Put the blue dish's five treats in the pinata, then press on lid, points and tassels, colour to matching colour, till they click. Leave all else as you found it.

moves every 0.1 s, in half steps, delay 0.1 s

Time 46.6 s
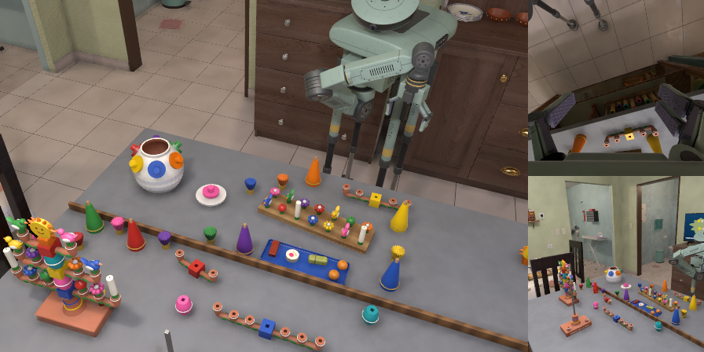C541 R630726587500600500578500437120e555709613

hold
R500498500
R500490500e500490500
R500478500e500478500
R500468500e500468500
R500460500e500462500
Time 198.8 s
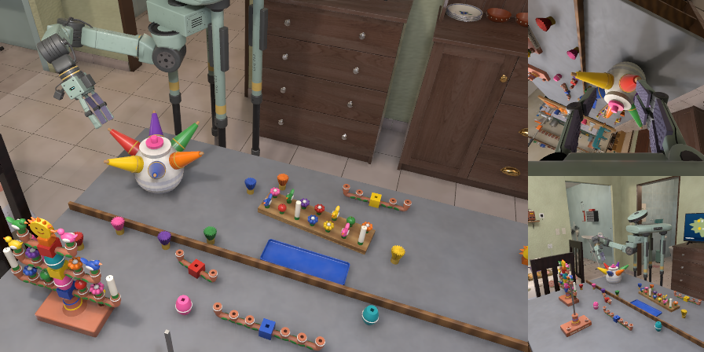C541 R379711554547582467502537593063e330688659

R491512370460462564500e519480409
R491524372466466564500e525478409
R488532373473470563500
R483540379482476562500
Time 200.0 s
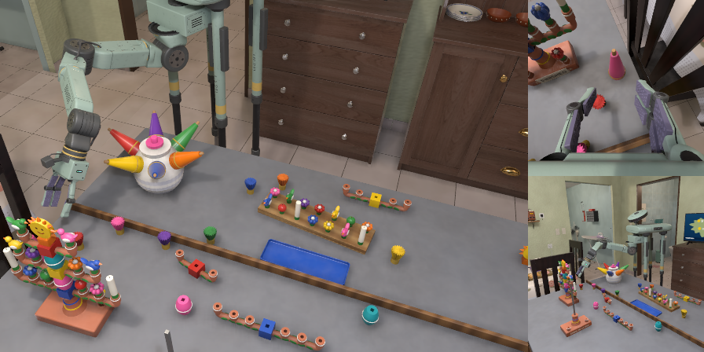C541 R363735482466579450422506562063e357682599

R486530475
R492516488499500504500
hold
hold
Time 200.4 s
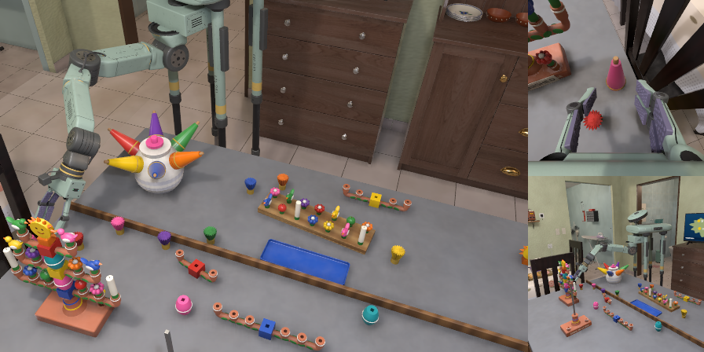C541 R360742476460577450422500563063e361687593

hold
hold
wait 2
R492518488
R482536476
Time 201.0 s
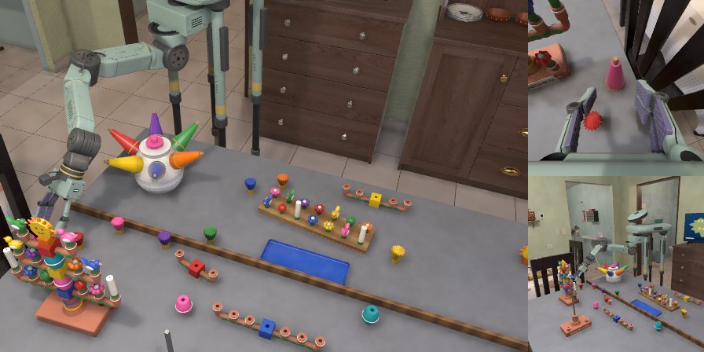C541 R360742476460577450422500562063e361687594

R475552466
R473556464500502500492
R476550469
R482536476
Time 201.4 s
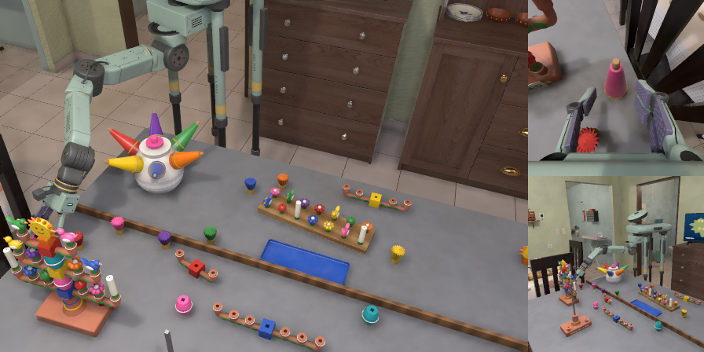C541 R355752469460577450422500563063e366695588

R490518487
hold
hold
R500498500500500500481
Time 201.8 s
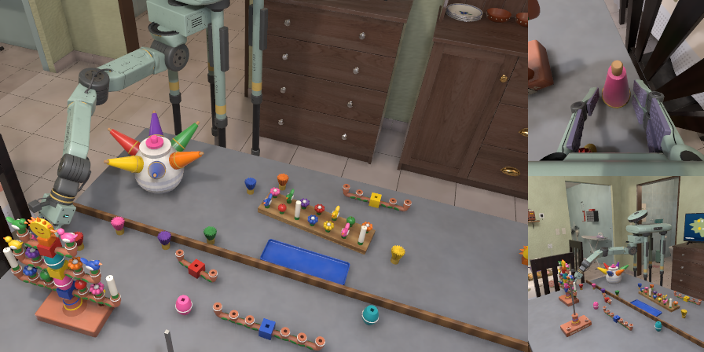C541 R352757466459577451423500563055e369699586

hold
hold
hold
hold
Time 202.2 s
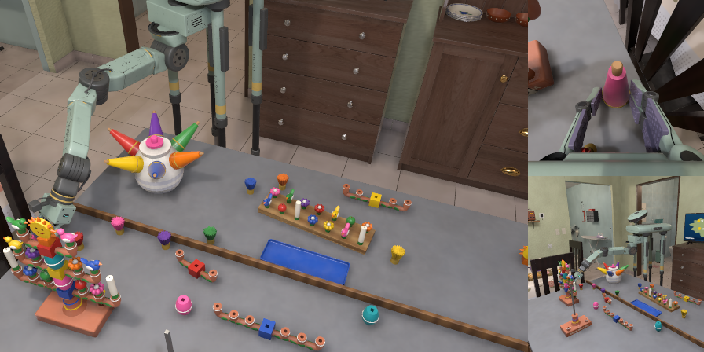C541 R352757466459577451423500563041e369699586

hold
hold
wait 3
R497500501
hold
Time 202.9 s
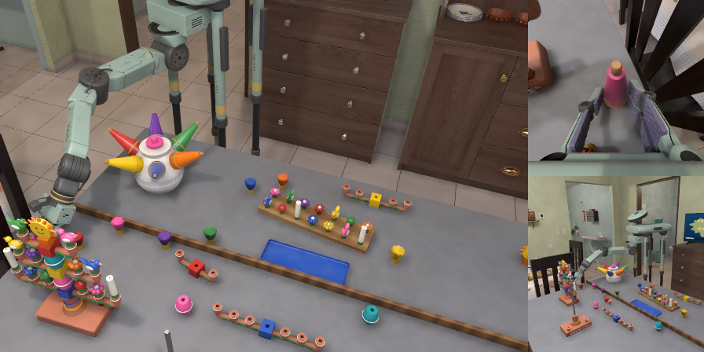C541 R352757466459577451423500563040e369699586

hold
hold
R502478501500498500500
R504454501503496499500
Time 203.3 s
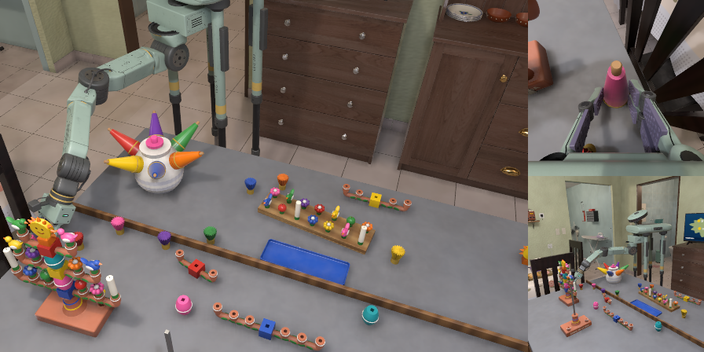C541 R352756466459577451422500563040e368699586

R513428510509486495500
R526412521516474493500
R542402540522458494500
R556406559526446493500
